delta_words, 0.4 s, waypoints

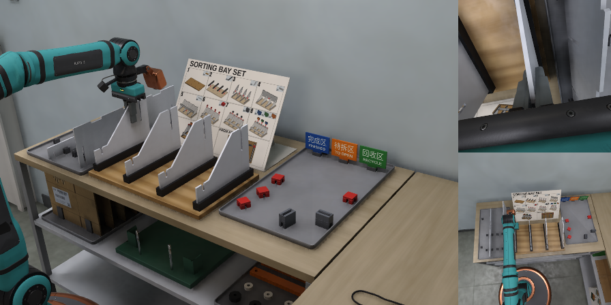R -353 691 1693, 0 100 0, -78 0 62, 5. Base. Camera 827, -2 44 90, 100 5 0

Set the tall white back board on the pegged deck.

R down 2 away 1 tipaway 0 open 14 B500500500
